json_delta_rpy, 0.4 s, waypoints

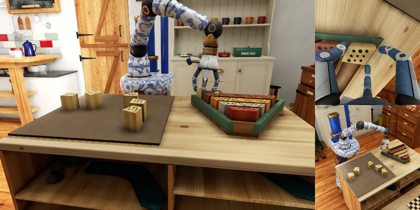R 437 388 76, 9 -11 -99, -99 10 -11, 75, tips 0 -58 148, 33 20 147, -34 20 148. Base. Camera 1320 326 285, -94 -16 -30, -16 99 -2

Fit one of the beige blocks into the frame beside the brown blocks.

{"arm": {"position": {"x": 10.3, "y": -9.1, "z": 32.2}, "rotation": {"roll": 1.8, "pitch": -0.5, "yaw": -6.7}, "grip": 0.50, "thumb": {"thumb_x": 0.0, "thumb_y": 5.1, "thumb_z": -5.6}, "index": {"index_x": -0.4, "index_y": 0.4, "index_z": 0.0}, "middle": {"middle_x": 0.2, "middle_y": 0.0, "middle_z": 0.1}}, "base": {"forward": 0.0, "left": -0.1, "turn_left": 0.0}}
